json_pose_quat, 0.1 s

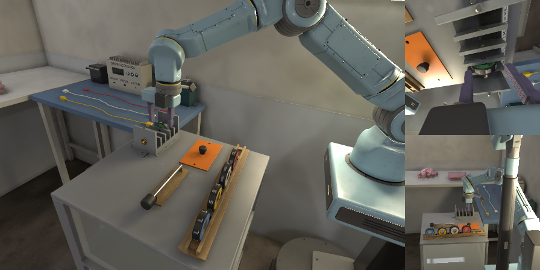R 656 239 67, 0 0 -100, 100 -1 0, 53. Base. Camera 348 728 356, 33 -81 -49, -91 -41 8
{"arm": {"position": [0.656, 0.239, 0.067], "rotation": [0.000, 0.710, 0.705, 0.000], "gripper": 0.053}, "base": [0.000, 0.000, 0.000]}

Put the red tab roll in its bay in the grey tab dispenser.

{"arm": {"position": [0.647, 0.240, 0.096], "rotation": [0.000, 0.754, 0.657, 0.000]}}
